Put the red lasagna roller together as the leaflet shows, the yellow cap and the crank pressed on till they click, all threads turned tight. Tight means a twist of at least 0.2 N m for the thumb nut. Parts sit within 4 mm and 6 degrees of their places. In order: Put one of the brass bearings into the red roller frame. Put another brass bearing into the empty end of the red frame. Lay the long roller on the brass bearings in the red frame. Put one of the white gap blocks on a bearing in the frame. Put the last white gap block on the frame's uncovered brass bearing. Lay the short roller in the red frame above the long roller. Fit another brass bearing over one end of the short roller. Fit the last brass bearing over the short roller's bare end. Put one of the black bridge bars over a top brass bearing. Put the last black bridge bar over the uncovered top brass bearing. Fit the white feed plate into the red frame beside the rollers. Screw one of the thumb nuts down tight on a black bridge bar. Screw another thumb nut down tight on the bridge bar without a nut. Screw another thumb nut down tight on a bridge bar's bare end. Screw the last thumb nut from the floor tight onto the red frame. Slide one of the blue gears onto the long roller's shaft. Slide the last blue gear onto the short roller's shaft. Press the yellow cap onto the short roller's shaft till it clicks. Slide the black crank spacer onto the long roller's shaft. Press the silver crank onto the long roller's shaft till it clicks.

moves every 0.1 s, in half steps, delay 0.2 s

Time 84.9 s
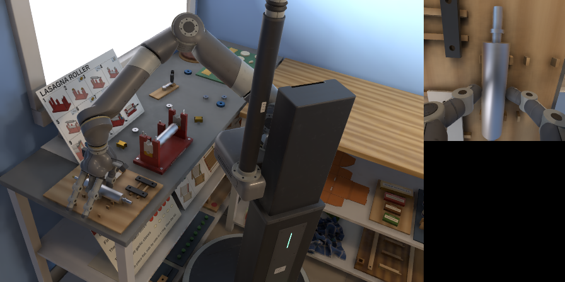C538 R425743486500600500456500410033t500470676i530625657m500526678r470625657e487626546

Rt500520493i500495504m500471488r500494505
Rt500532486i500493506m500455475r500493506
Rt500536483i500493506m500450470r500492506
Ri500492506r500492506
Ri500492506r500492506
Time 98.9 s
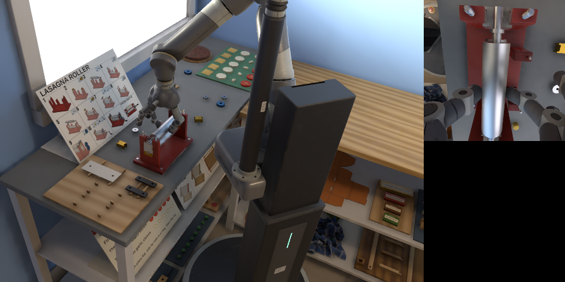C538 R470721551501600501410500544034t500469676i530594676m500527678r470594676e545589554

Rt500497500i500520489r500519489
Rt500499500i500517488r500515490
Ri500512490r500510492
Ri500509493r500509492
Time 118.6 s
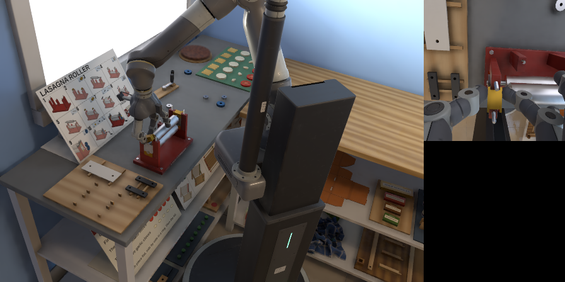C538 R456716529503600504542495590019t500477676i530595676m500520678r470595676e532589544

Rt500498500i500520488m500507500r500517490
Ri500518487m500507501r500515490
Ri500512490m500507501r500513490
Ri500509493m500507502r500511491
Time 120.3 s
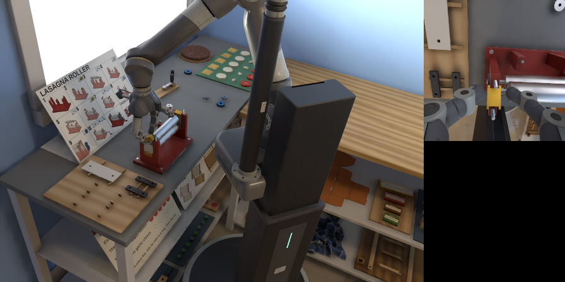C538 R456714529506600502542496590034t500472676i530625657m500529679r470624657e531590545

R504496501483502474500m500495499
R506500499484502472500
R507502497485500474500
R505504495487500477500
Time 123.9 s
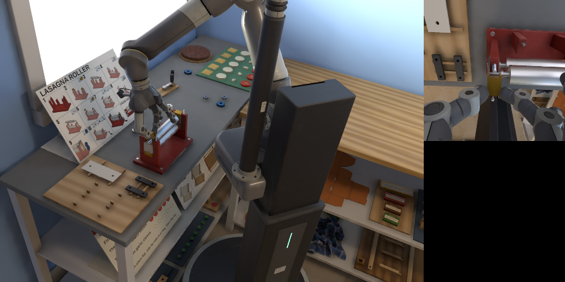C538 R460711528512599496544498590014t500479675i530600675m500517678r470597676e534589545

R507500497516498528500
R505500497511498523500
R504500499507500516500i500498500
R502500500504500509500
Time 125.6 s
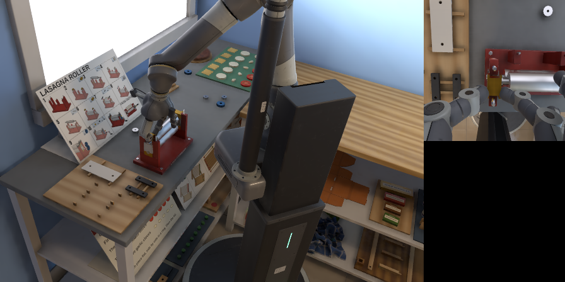C538 R461713527486598512546496589014t500479675i530594676m500517678r470595676e546582528

hold
hold
R500510498
R499518496
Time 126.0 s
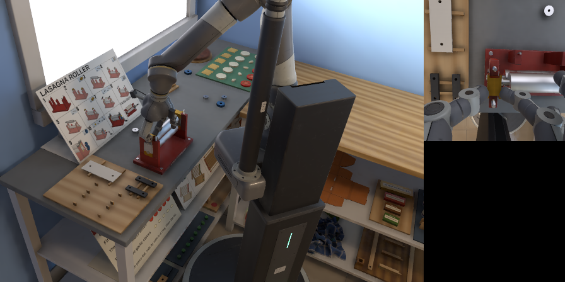C538 R461714527486598512546496589014t500479675i530594676m500517678r470595676e546582528

R498514498
hold
hold
hold
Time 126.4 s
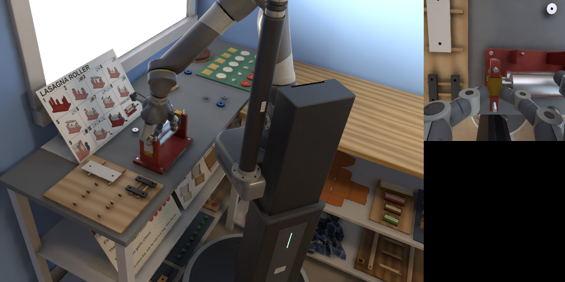C538 R461716527486598512546496589014t500480675i530594676m500517678r470595676e544583531

Rt500516493m500473487
Rt500506498m500490497
Rt500499500m500501500
Rt500498500m500502500
R500500500t500496500m500502500
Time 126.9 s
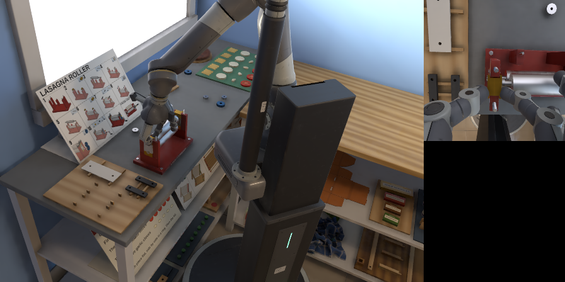C538 R461716526486598512546496589016t500479675i530594676m500518678r470595676e544583530

Rt500496500m500503500
Ri500502499m500504500r500502499
Rt500499500m500504500
Rm500504500
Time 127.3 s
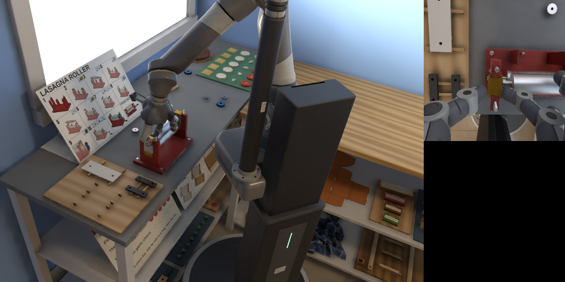C538 R461716526486598512546496589023t500475675i530595676m500521678r470596676e544583530

Rm500504500
Rm500505501
R502498502
R504496501
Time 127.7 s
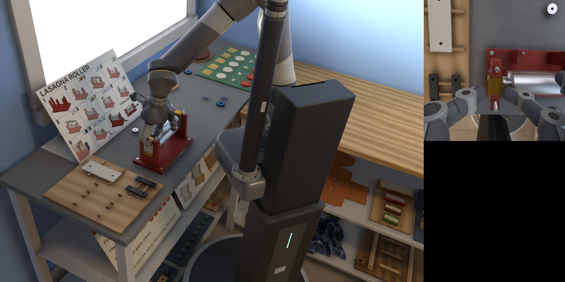C538 R461716526486598512546496589024t500475675i530596675m500522677r470597676e544583530

R504494501m500505502
R504494501
R502496500m500504501
R500498500
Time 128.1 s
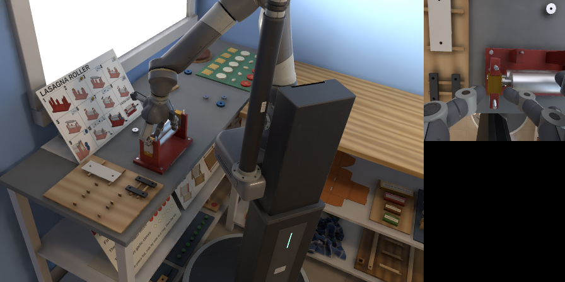C538 R462715526486598512546496589026t500475675i530596675m500525678r470597676e545582529

hold
Rm500501500
R500496502t500498500i500509496m500503500r500508496
R500480502i500515492r500517490
R500462498500498500500t500497501i500520488m500501500r500518489
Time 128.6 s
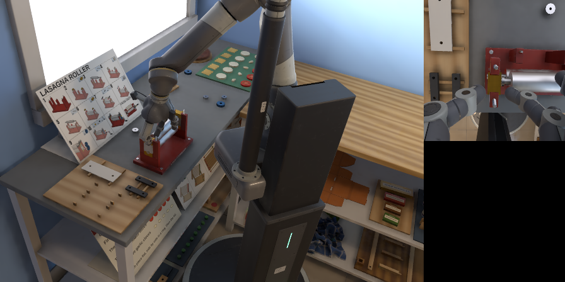C538 R462715526486598512546496589029t500475675i530598674m500527678r470598675e546582529

R500456490500486498500i500518488m500498500r500516489
R496462481503468495500i500513490r500512491
R490480471506446491500t500499500i500508494r500508493
R488494461506426489500r500505496
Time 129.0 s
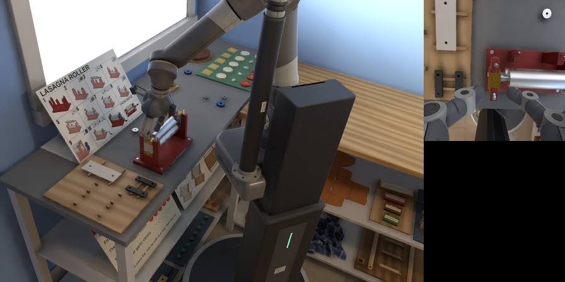C538 R461706524486598511534494594031t500472676i530620661m500527678r470619662e551581522

R487500454507416487500i500502498e473508539
R488502452507412487500r500502499
R486510458504412489500i500501499
R488522461504412489500i500503497
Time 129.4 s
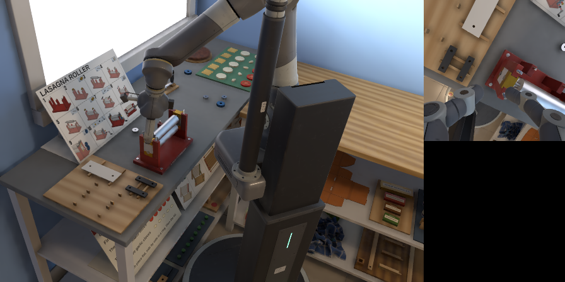C538 R459705516488599509481488597031t500472676i530623659m500526678r470625657e546582528

R490532463504410489500i500503497
R491538467504410491500i500504496
R493540468502412492500i500503497e439534554
R493540468502412490500i500503497e436540552
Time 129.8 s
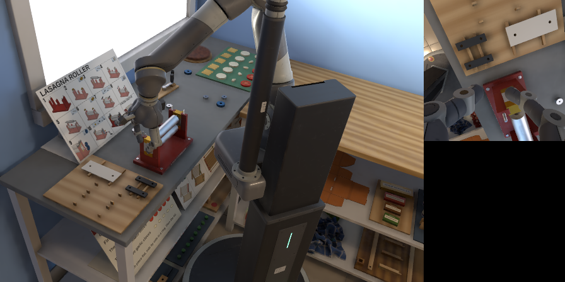C538 R457711507492599506422490561031t500472676i530620661m500526678r470623658e534587540

R490540469504412493500e438542540
R490542469501412494500i500503497
R493540468499412494500i500503497
R492540470499410494500i500503497
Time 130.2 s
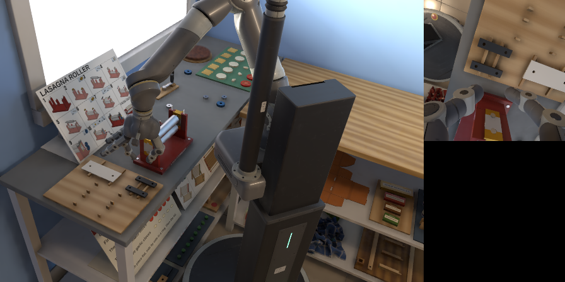C538 R455720500495600504400495497031t500472676i530619662m500526678r470623658e520597550

R490540469499412496500i500506494
R492538470499416496500
R495534476499426496500e456542513
R496530483498440498500e465536511
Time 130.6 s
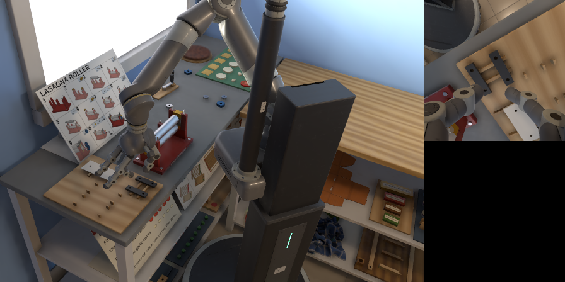C538 R453730492499600501430500428031t500472676i530618663m500526678r470623658e508607554

R496530489500464500500e473526502
R499530494500486500500
R501518496
hold
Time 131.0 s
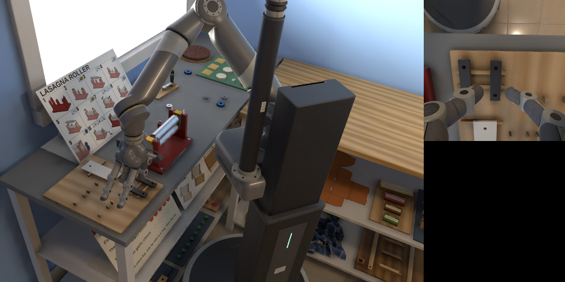C538 R452737489501600500456500410031t500472676i530619662m500526678r470623658e501613555

hold
R500514500
R500530500
R500530498
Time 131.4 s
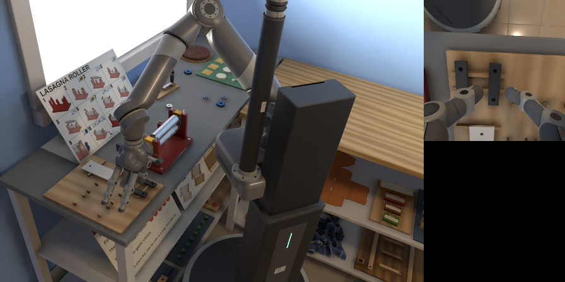C538 R452738489500600500455500411031t500472676i530619662m500526678r470623658e500614555

R502522498
R502512500
hold
hold
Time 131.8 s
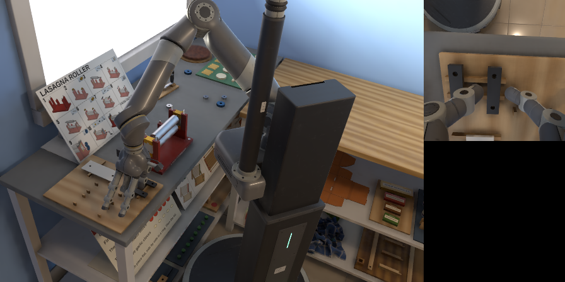C538 R452744489500600500455500411031t500472676i530619662m500526678r470623658e497617554

Rt500505500m500495500
hold
Rt500505500m500495500
Rt500505500m500495500
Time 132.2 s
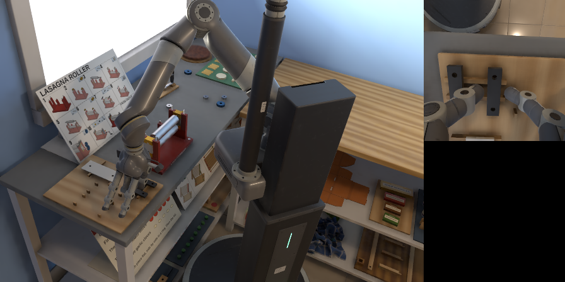C538 R452744489500600500455500411025t500474676i530619662m500523678r470623658e498617554

Rt500505500m500495500
Rt500505500m500495500
Rt500501500m500498500
Rt500507497i500504496m500488495r500499500
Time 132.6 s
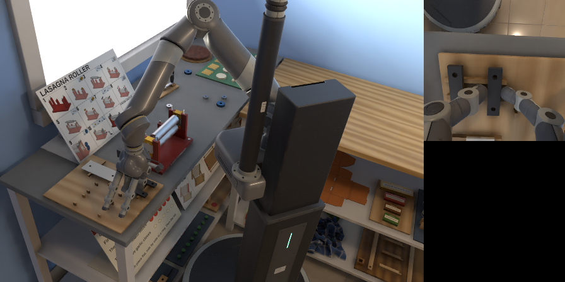C538 R452744489500600500455500411017t500479676i530619662m500519679r470623658e498617554

Rt500514494i500501499m500478490r500496503
Rt500519492i500497503m500471486r500493506
Ri500495504r500493505
Ri500494504r500495504
Ri500494504r500495503
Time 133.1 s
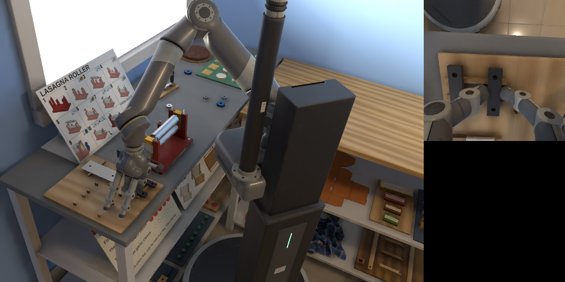C538 R452744489500600500455500411014t500480675i530615665m500517678r470614666e497617554

Rr500494504
Ri500494504
R500492500i500494504r500494504
R502476502
